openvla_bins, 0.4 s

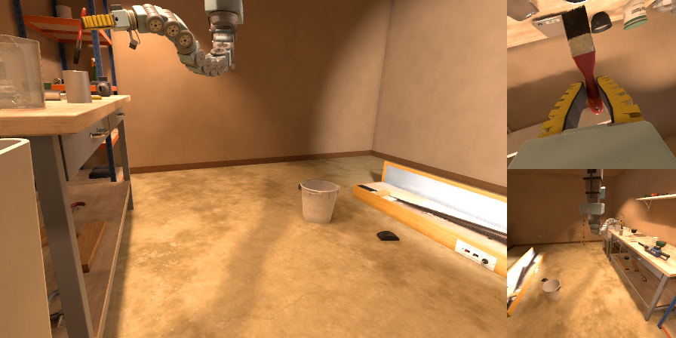R -558 -478 904, -83 32 -45, 53 24 -81, 18. Base. Camera 929, 2 -96 -27

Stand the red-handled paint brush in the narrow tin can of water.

128 141 115 130 128 129 16 128 128 128
